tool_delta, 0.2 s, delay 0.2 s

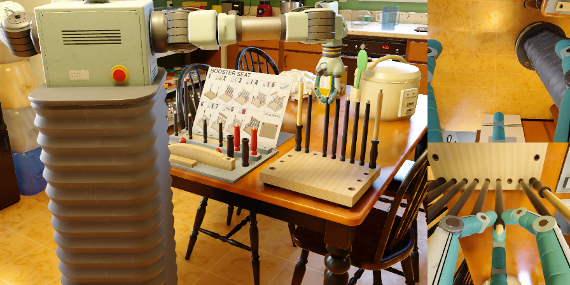R 383 447 1531, 1 100 1, -41 0 91, 7, tips 0 -11 145, 11 6 145, -10 6 145. L -553 248 1762, 0 100 0, 100 0 -2, 142, tips 0 82 147, 71 -41 147, -71 -41 147. Base. Camera 712, -1 36 93, 100 2 0

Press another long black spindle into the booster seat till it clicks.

R499499503500501500493t500507495i490494493m510494493 L501501500500500500500 B500500500
